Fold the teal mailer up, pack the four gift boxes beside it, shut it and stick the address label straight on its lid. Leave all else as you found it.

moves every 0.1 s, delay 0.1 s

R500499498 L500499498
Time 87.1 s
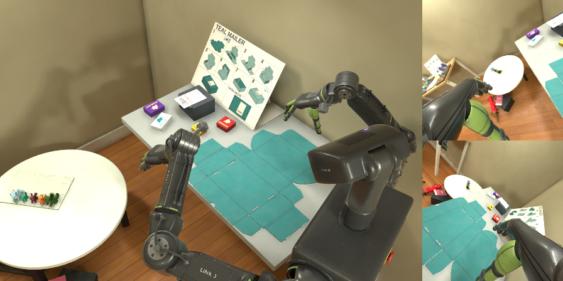C545 R571743513500600500419500559096t515488623i521606624m504606625r487607622l472604602e645748493 L462754471500600500581500441096t515512623i521394624m504394625r487393622l472396602e470728382

Lt507496501i500497499m500499500
Lt537474501i501491496m500491499r500496499
Lt558443487i503475486m500478495r499487495l497496497
Lt551418467i505469479m500461482r497472485l494491493
Lt511411453i505470475m500464479r496469480l490484486
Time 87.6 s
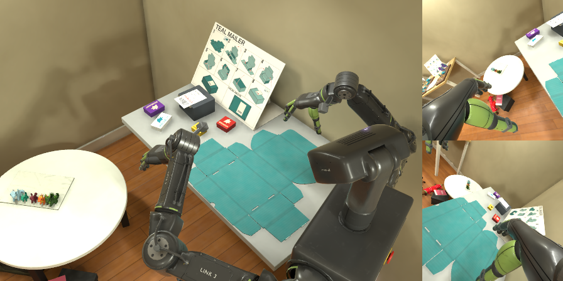C545 R571744513500600500419500559096t515488623i521606624m504606625r487607622l472604602e645748493 L462754471500600500581500441083t564476620i523379617m504378623r487385619l471395602e470728382

Lt486437463i503485485m500480487r496478484l491484485
Lm500491491r498489489l493487486
Lt486487493i500497496r499496495l497495493
Rt504500500i500503499m500499500r500499500l500499500 Lt492495497
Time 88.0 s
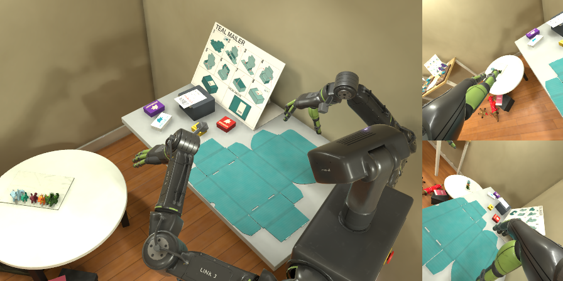C545 R571744513500600500419500559096t515488623i521606624m504606625r487607622l472604602e645748493 L462754471500600500581500441032t563401577i526360601m504350605r483357600l462380589e470728382

Rt516507501i501506498m500487502r500491502l499492504 Ll499498497
Rt516516502i502505497m500487501r499487503l496489506
Rt511529503i503505497m499488501r496486502l497488505
Rt503531502i502505498m499487500r496486501l497488504
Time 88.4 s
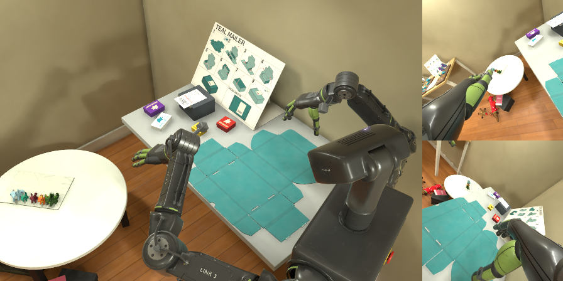C545 R571744513500600500419500559089t530498625i522609623m504595627r487597624l469596607e645748493 L462754471500600500581500441028t555396574i526360601m504347602r483356598l461380589e470728382

Rt500533497m500487499r498486501l498488503
Rt501532493i500505497m501487498r500487500l499488502
Rt501531490i500505497m501487498r501487499l499488502
Rt501529486i500505497m501488497r502487498l501488501
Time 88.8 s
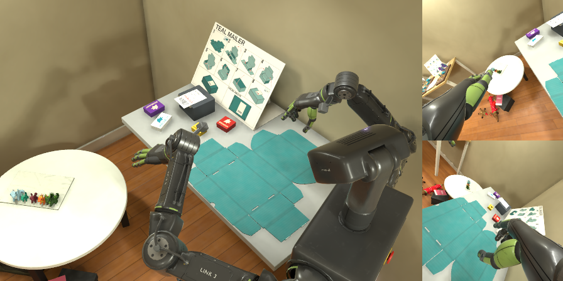C545 R571744513500600500419500559049t531534624i524613621m504581626r484582625l467582610e645748493 L462754471500600500581500441028t555396574i526360601m504347602r483356598l461380589e470728382

Rt500526483i501505497m501488496r502487498l502489500
Rt500524480i501505497m500488496r502488497l504489500
Rt500521478i501505497m500489495r502488496l504490499
Rt500515482m500489494r502488496l504490498
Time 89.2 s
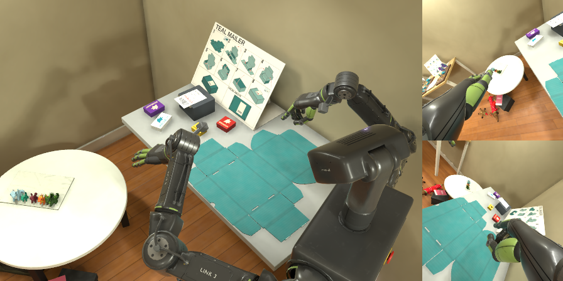C545 R571744513500600500419500559007t532568605i524614621m505566621r486565622l469568611e645748493 L462754471500600500581500441028t555396574i526360601m504347602r483356598l461380588e470728382

Ri500505497m500489494r501489495l504490498
Ri500505497m500490493r501489494l504490497
Rt502501498i500505497m500490493r501489494l504490497
R501497498t503500499i501505497m501491493r502490493l503490496
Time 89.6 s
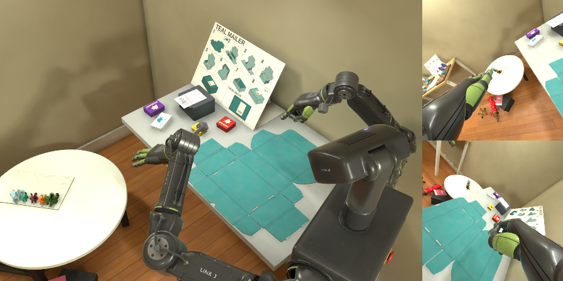C545 R571744513500600500419500559000t532582588i524615620m504552614r488551616l475555609e645748493 L462754471500600500581500441028t555396574i526360601m504347602r483356598l461380588e470728382

Rt504500498i501505497m501491492r502490493l504491496
Rt504500499i501505497m502492492r501491492l506491495
R500499498t504500499i500505497m501493492r501491492l507492495
Rt504500499i500505497m500493491r501492492l507492495
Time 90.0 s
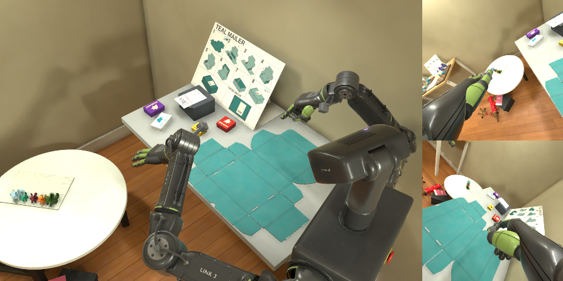C545 R571743513500600500419500559000t537583586i524616620m506541604r490538607l474545605e645748493 L462754471500600500581500441028t555396574i526360601m504347602r483356598l460379588e470728382

Rt503500499i500505497m499494491r501492491l507492494
Rt503501499i501505497m499494491r501493491l507492494 B500503497
Rt503500499i501505497m500495491r501494491l507493494 B501507491
Rt498500501i501505497m500495491r501495491l507496495 B503511484
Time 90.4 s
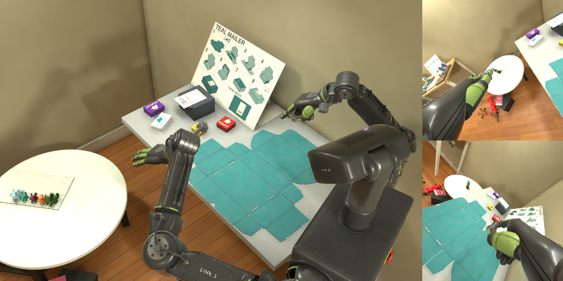C545 R571743513500600500419500559000t541584585i524618619m505533593r491528596l477535599e645748493 L462754471500600500581500441028t555396574i526359601m504347602r483356598l460379588e470728382

Rt494499502i500505497m500497492r501496492l505497495 B504516478
Rt492500503i500505497m500499494r500498494 B504520473
Rt493500502i500505497m500500495r500499495l504499497 L500499498 B505524467
Rt495500501i500505497m500501496r500500496l504500497 B506529462
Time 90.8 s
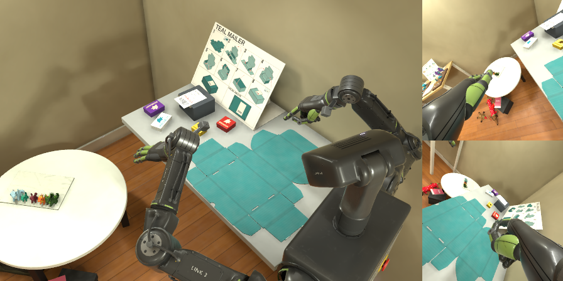C545 R574743509500600500423500564000t537583586i525623616m505528583r492523586l482530594e647747484 L462754474501600500577500436028t555396574i526359601m504347602r483356598l460379588e465728384

Rt497500500i500505496m500501496r500500496l504500497 B507533456
Ri501505496m500501496r500500496l504500497 B508536451
Ri501504496m500502496r500500496l505500497 B509539446
Ri501506495m500502497r500501496l505500496 B510543442
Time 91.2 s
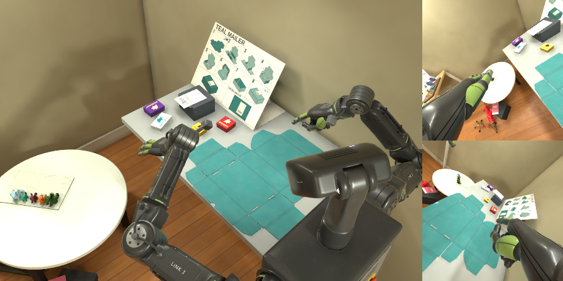C545 R580743499499600500432500574000t532583587i525629612m506529578r492524582l482530591e649747465 L465753479500600500568500426028t555396574i526359601m504347602r483356598l460379588e456728390

Ri501507494m500502497r499501496 B511546437
Ri501508493m500502497r499501496l505500496 B512549433
Ri500506494m500502497r499501496l505500496 B513551430
Ri500505495m500502497r500501496 B514554427
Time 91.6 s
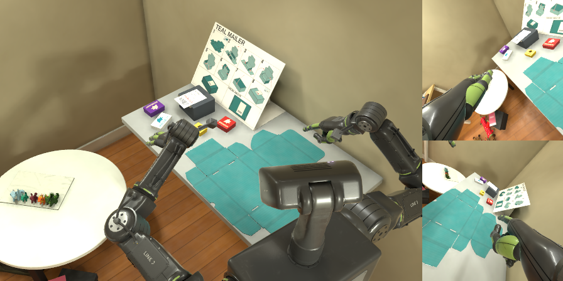C545 R586743484499600500448500585000t532583587i526637605m506532573r492525577l483529588e647747437 L469754486500600500552500415028t555396574i526359601m504347602r483356598l460379588e443728401

Ri500504495m500502497r500501496l505500496 B514556424
Ri501503496m500502497r500501496l505500496 Ll500498497 B514558421
Ri501504495m500502497r499501496 B515558419
Ri501504495m500502497r499502497l504500496 B516560417
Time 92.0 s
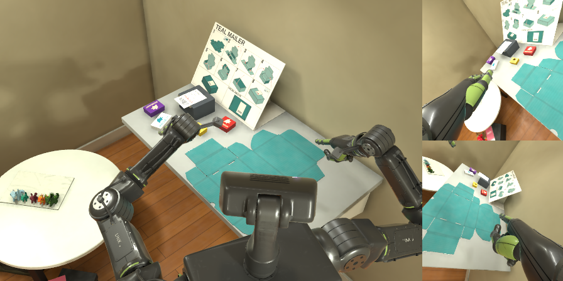C545 R589743464499600500469500595000t532583587i526641600m506535569r492527572l484529585e638748405 L476754493501600500531500405028t555396574i526359601m504347602r483356598l460379588e431728416

Rm500503497r499502497 B516561417
Ri500503497r499502497l504500496 B516562416
Ri500503496m500503498r499502497l504500496 B516561416
Rm500502498r500502497l503500496 B516561416
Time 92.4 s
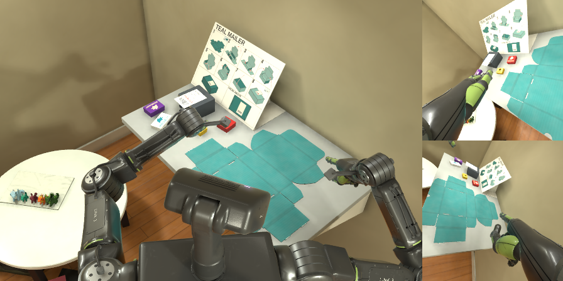C545 R587743442499600500494500600000t532583587i527644597m505538566r491529568l484528582e620748373 L485753499500600500506500400028t555396574i526359600m504347602r483356598l461379588e423728437

Ri500499502r500502497 B516561416
Rr500502497l503501497 B516560417
Ri500498502r499502497l502501497 B515559419
Ri500502497r499502497l502500497 B514558422
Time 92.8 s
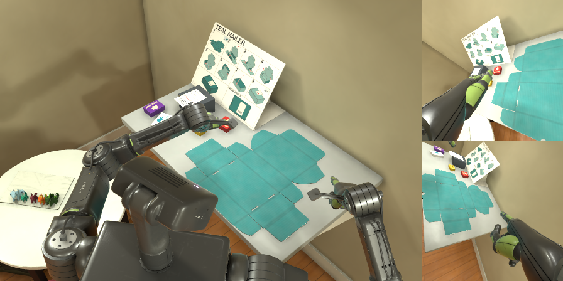C545 R579743420500600500522500597000t532583587i527644597m505540564r491533563l485528578e586748341 L497753503500600500477500403028t555396574i526359600m504347602r483356598l461379588e420728463

Rr499502497l502500496 B514556423
Ri500504495r499503498l502500496 B514553426
Ri500503496r500503498l501501497 B513551429
Rr500502498l501501497 B512550433
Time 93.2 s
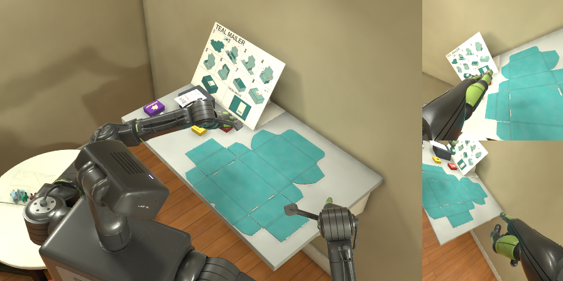C545 R569743405500600500542500591000t532583587i527644596m505540564r490535560l484528575e564748328 L506753504500600500458500409028t555396574i526359600m504347602r483356598l461379588e422728478

Ri500501499l501501497 B511547437
Rl500500497 B510544441
Rl500500497 B509540446
Rl500500497 B509536450
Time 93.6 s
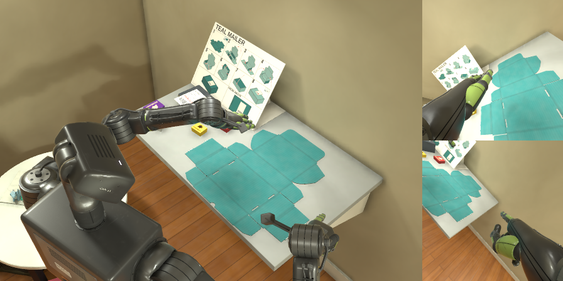C545 R557743394500600500559500581000t532583587i527646594m505540564r491538558l484528571e537748319 L515754503500600499441500419028t555396574i526359600m504347602r483356598l461379588e427728494

Ri500499500l500501497 B508532455
Rl500501497 B506529461
Ri500498502l500501497 B505525467
Ri500498502l501501497 B504521472
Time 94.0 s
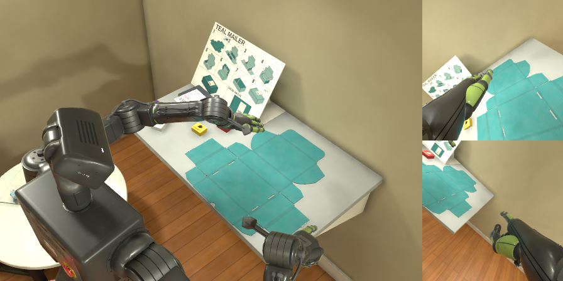C545 R548743387500600500570500572000t532583587i527645594m505540564r491537558l482529568e517748316 L521754501500600499430500428028t555396574i526359600m504347602r483356598l461379588e432728504

Rl501501497 B503517477
Rl501501497 B503512483
Rl500501497 B502507490
Rl500502498 B501503496
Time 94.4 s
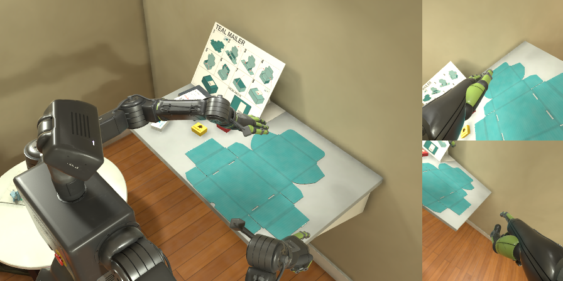C545 R542743384500600500575500566000t532583587i527643597m505540564r491537558l482530564e507748315 L523753499500600499425500434028t555396574i526359600m504347602r483356598l461379587e436728510

Rl500502498
Rl500502498
Rl500502497
hold
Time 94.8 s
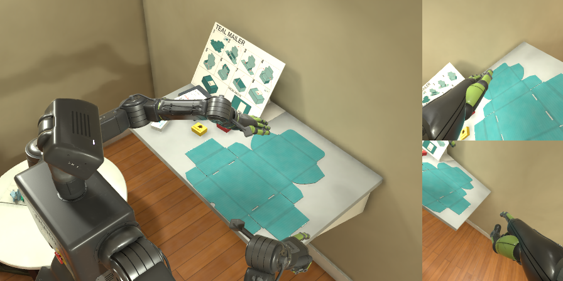C545 R542743384500600501575500566000t532583587i527643597m505540564r491537558l481532562e506748316 L524754499500600500425500434028t555396574i526359600m504347602r483356598l461379587e436728510

Rl500502497
Ll499498497
Rl500502498 L499499500
Rl500502498
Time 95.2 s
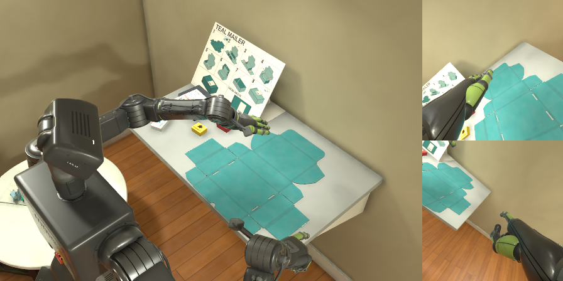C545 R542743384500600500575500566000t532583587i527643597m505540564r491538558l480535558e506748316 L524754499500600499425500434028t555396574i526359600m504347602r483356598l460379587e436728510

Rl500502498
Rl500502498
Rl500502498 B507499497
Rl500502498 B517499491
Rl500501499 B522498488
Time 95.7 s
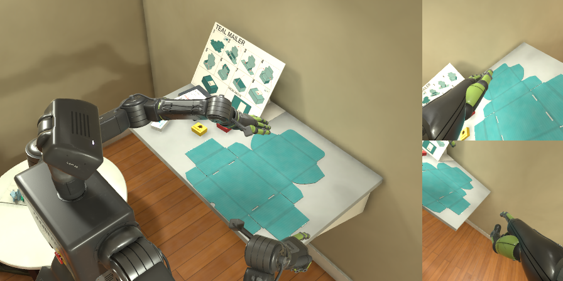C545 R542743383500600501576499565000t532583587i527643597m505540564r491537558l479537555e507748316 L526753499501600500424500435028t555396574i526359600m504347602r483356598l460379587e437728511

B519498490
hold
hold
hold
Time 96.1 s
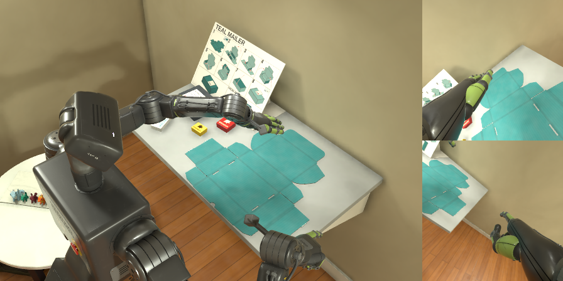C545 R549744386499600500577501564000t532583587i527643597m505540564r491537558l479538555e510748318 L535755502499600499423499436028t555396574i526359600m504347602r483356598l460379587e446728514

hold
hold
hold
hold
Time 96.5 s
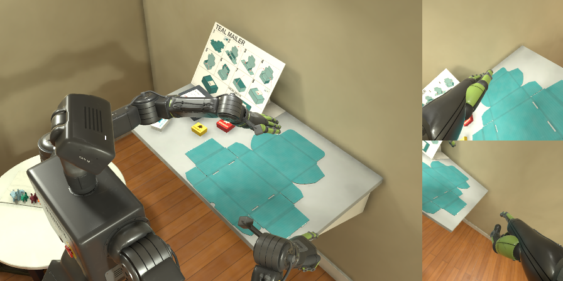C545 R547743384500600501577500564000t532583587i527643597m505540564r491537558l479538555e510748317 L533753500500600500423500436028t555396574i526359600m504347602r483356598l460379587e446728514

hold
hold
hold
hold
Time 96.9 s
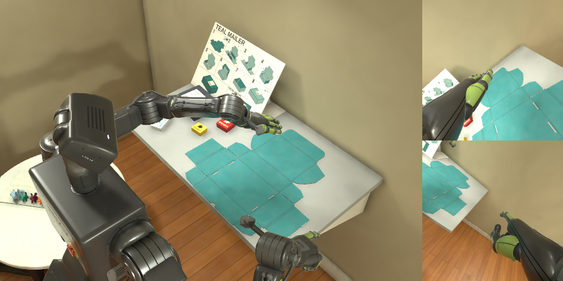C545 R547743385500600501577500564000t532583587i527643597m505540564r491537558l479538555e510748318 L533754501500600500423500436029t555396574i526359600m504347602r483356598l460378587e446728514

Re502505505
Re504509509 Li500499499
Re505511511
R502504509499496501500 L493504505499501501500
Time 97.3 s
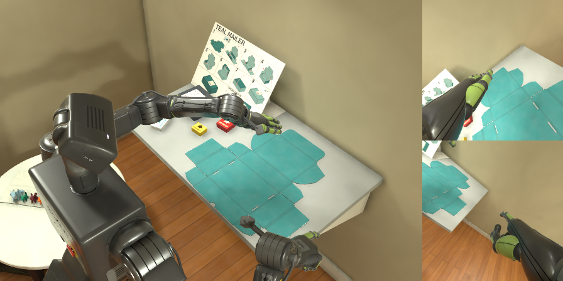C545 R548743385500600500577500564000t532583587i527643597m505540564r491537558l479538555e511750319 L534754501500600499423500436029t555396574i526358599m504347602r483356598l460378587e446728514

R509513526497490501500e510488503 L482511514498503502500i500499498
R514518537495486502500e515476502 L475516521498504503500
R514519539495485502500e518477507 L475517523498504504500
R514519537496485501500e521494522 L476517521498504504500i500500499
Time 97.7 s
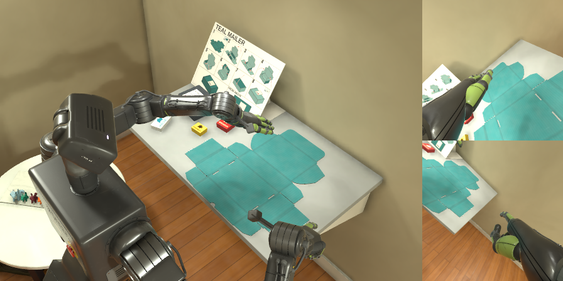C545 R552750396497600494566506575000t532583587i527643597m505540564r491537558l479538555e516745321 L526759507496600497420496440028t555396574i526359600m504347602r483356598l460378587e440731519

R516520538497485502500e523508534 L475518521498504504500
R517520541497485502500e523513542 L474518522497504504500i500499499
R516520542496485501500 L474518523497505504500i501496495
R516521543496485501500 L473518524498505504500
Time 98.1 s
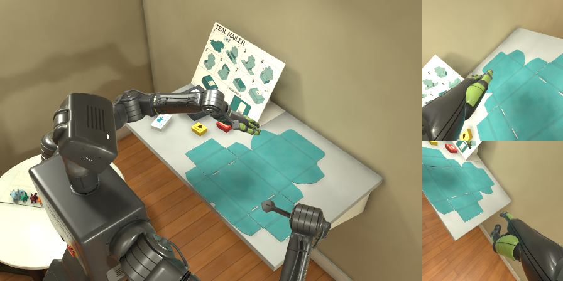C545 R560759412496599486548514587000t532583587i527643597m505540564r491537558l479538555e525745334 L516767517490599494417489446027t555396574i526361602m504347602r483356598l460378587e429735525

R516520542496485502500 L474518523498504503500
R516520542496485502500 L474518523497504503500
R515520542496486501500 L474519523497504504500
R515519542496486501500 L474518524498504504500
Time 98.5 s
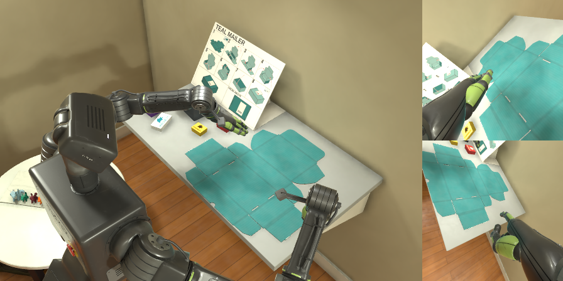C545 R568768430496598478527522594000t532583587i527643597m505540564r491537558l479538555e532750356 L505776527484598492414482452028t555396574i526360601m504347602r483356598l460378587e417739529

R516519543496486501500 L474518524498505504500
R515521542496486501500 L474519524498505504500i500497496
R512527537497488501500 L475519524498504504500
R509534528498491500500 L475518523497504504500e484500503
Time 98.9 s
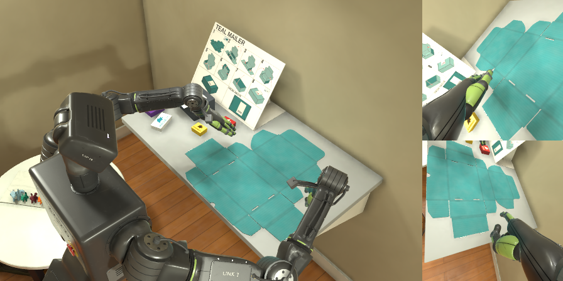C545 R577779449498595470505530595000t532583587i527643597m505540564r491537558l479538555e535747383 L492786539476597490412474460028t555396574i526360601m504347602r483356598l460378586e406742532

R504541515499495500500 L475518523497504504500
R500540505 L478515520498504503500
R499523500 L488508510
R499507499 L496501502
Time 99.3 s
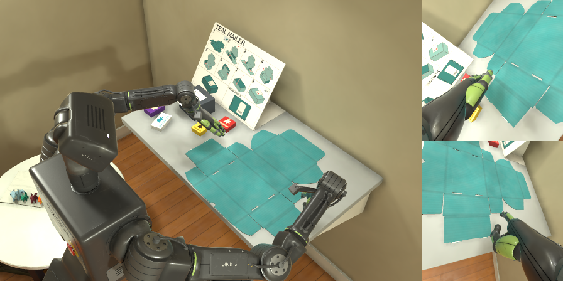C545 R578794453499595469501531595000t532583587i527643597m505540564r491537558l479538555e533750389 L484792548472595488411469465028t555396574i526360601m504347602r483356598l460378586e401742533

R499499499
hold
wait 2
R500499499
L499498499
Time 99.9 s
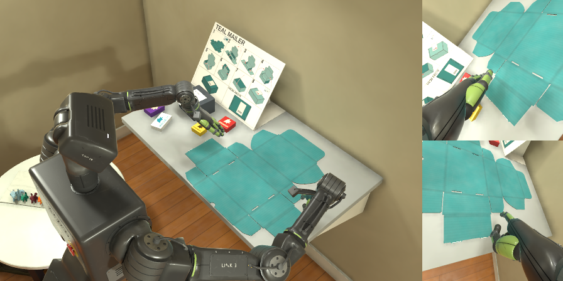C545 R578794453500595469501531595000t532583587i527643597m505540564r491537558l479538555e532751388 L484792548472595488411469465028t555396574i526359601m504347602r483356598l460377586e401742533

hold
R499499499
hold
L500499499
R500508498 L501508498l500499498
R501521497 L502521496501500501500
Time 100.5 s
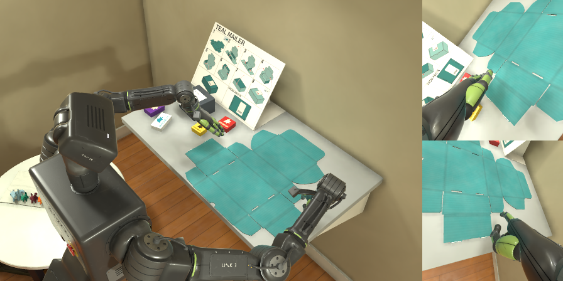C545 R578795453500595469501531595000t532583587i527643597m505540564r491537558l479538555e532751389 L484792548472595488411469465028t555396574i526359601m504347602r483356598l460377586e401742533

R500525497 L502525496
R500520497 L501521496
R500515498 L500516498
R499512499 L499512499
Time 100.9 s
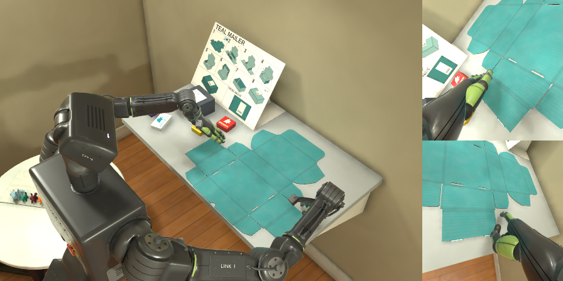C545 R579804452499595469501531595000t532583587i527643597m505540564r491537558l479538555e531754389 L485802547471595489412469465028t555396574i526359601m504347602r483356598l460378587e402746531

R498506499 L499506499
Ri500499502 Lm501501502
Ri500497505 Lm501501502
hold
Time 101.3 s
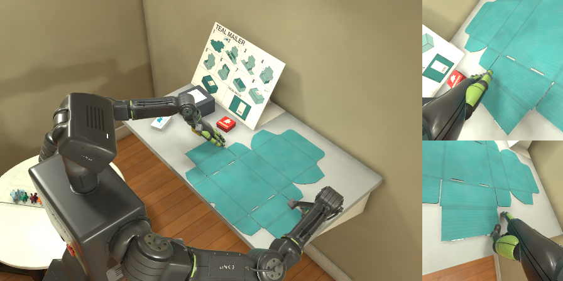C545 R579807452500595470501530595000t532583587i526644596m505540564r491537558l479538555e530755389 L485805546471595489412469465028t555396574i526359601m504347601r483356598l460378587e402747530

Ri501496505 Lm501500501
R494501493i502499501 L494500493
R486500485i502503495 L486500485
R480499479i503503495 L479499480m501503503
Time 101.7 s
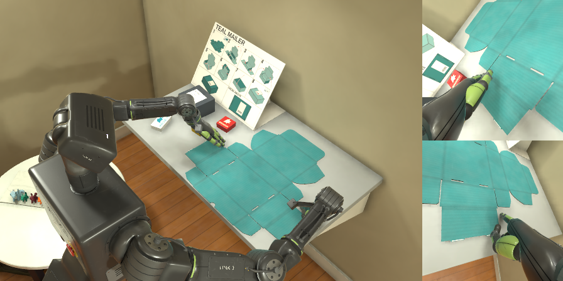C545 R578807451500596471501529596000t532583587i526643598m505540564r491537558l479538555e530756387 L484805545472595489412470465029t555396574i526359601m504345601r483356598l460378587e401747531

R476498477498499500500i503503495 L475498478m501504504
R475498477i501500500 L474499478
R476498479i499497504 L475500480m501501500e479495501
R478499480i497494508e492509475 L477500480
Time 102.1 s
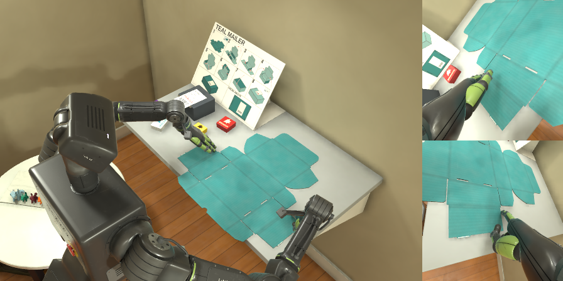C545 R569807443500595469500531595000t532583587i529647591m505540564r491537558l479538555e528761373 L474805537472595490411470465028t555396574i526359600m505347602r483356598l460378587e390747531

R479500481500500500500i496494507 L478500481
R481500483i496494507 L481500483m500500501
R485500486i498494507 L485499487m500500501
R491501491i501495506 L491499492m500502503
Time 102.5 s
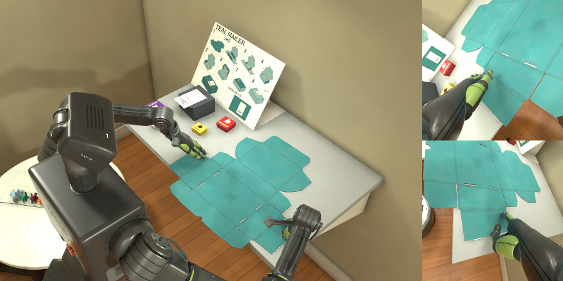C545 R558807434501596471500529596000t532583587i524643598m505540564r491537558l479538555e524765360 L464805528472595490411470465029t555396574i526359600m505345600r483356598l460378587e379745531

R497501496i505496504
R504494502501498500500i507498502 L503489496500500499500m499503503
R511485506504494498500i509499500 L509476491501501496500m499503503
R514486508508491496500i505502497 L514480479502503492500m499500500
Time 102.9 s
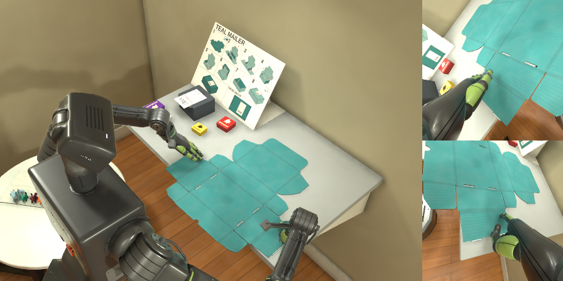C545 R559805434502596472498528596000t532583587i529640601m505540564r491537558l479538555e525764360 L464802526473596490411471465028t555396574i526359600m505348603r483356598l460378587e379744531

R514497508511489496500i499503497 L516498465504504488500m500499499
R514505508513488496500i495503498 L517510457505504485500
R514506510514488495500 L519512456504504484500
R514505511514488495500 L520513456504504485500
